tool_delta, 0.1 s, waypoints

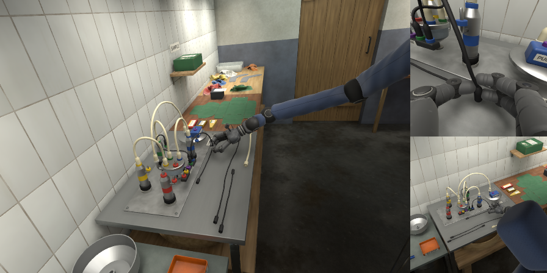R -41 655 1094, -90 43 -7, -10 -3 99, 2, tips 0 -16 158, 15 3 159, -15 15 160. Base. Camera 701, -5 47 88, 99 12 0

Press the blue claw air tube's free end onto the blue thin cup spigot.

R556490495486512508498t500519487i500486491m500482490 B499500500
